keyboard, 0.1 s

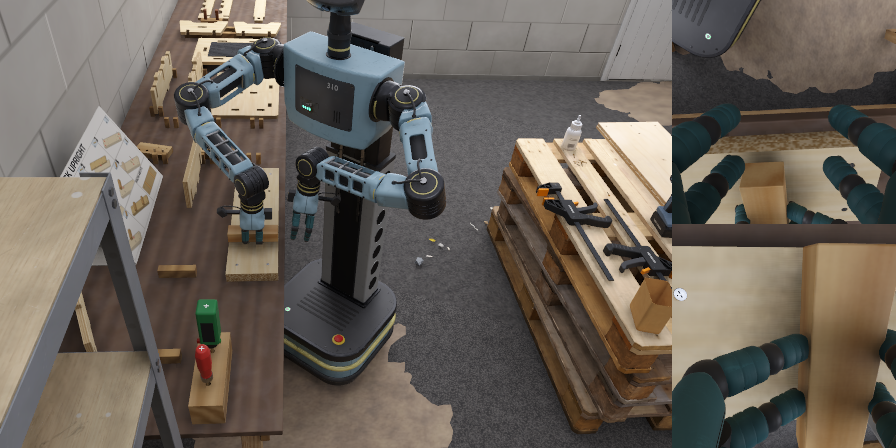R -185 1043 1149, -5 99 11, -9 -11 99, 35, tips 18 7 123, 19 59 129, -19 58 129, -19 7 121. L -52 1006 1167, -13 99 0, 0 0 -100, 52, tips 19 34 131, 19 -34 131, -19 -34 131, -19 34 131. Base. Camera 1105, 3 65 76, 100 -5 0

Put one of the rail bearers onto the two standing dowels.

R> x15 L> a4 f4 w4 q1 j1
